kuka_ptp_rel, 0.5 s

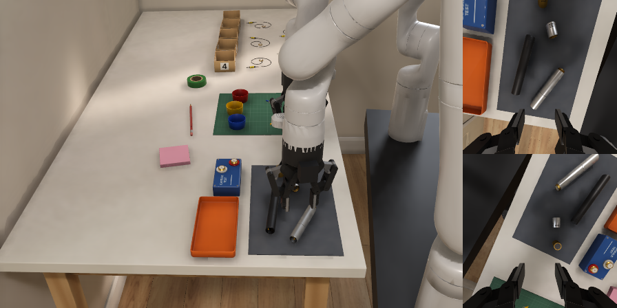R joints 58 22 18 104 -7 56 87, 352 -39 128, 0 0 -100, 82 57 0, 46. L joints 33 12 5 125 -1 43 45, 327 187 96, 0 0 -100, -95 -32 0, 46. Camera 294 931 730, 18 -80 -58, -98 -19 -4

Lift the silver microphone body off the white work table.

L: PTP_REL {A1 -4.71, A2 1.93, A3 -6.19, A4 1.50, A5 1.89, A6 -3.67, A7 25.38}
